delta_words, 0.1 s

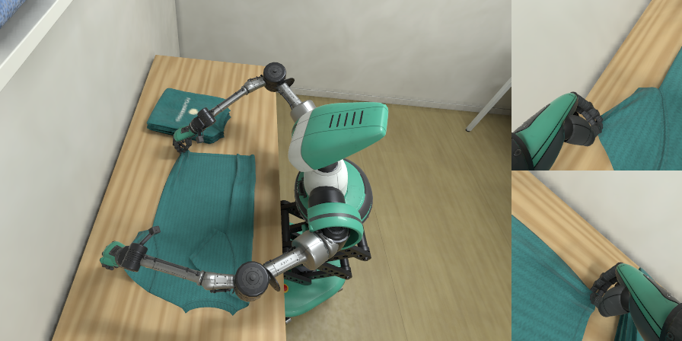R -204 1099 943, 0 100 0, -100 0 -1, 0, tips 17 45 122, 21 59 126, 4 55 125, -13 51 122, -27 53 109. L -328 1069 416, -2 100 1, 87 2 -49, 0, tips 17 -47 121, 20 -60 126, 4 -55 124, -12 -52 122, -28 -54 109. Base. Camera 1134, 9 79 61, 99 -11 0

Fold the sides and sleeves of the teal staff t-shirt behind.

R up 1t501519491i499482493m501495497r500500500l500500500 L right 1 up 2t502484492i500517494m500504497r500500500l500500500 B500500500
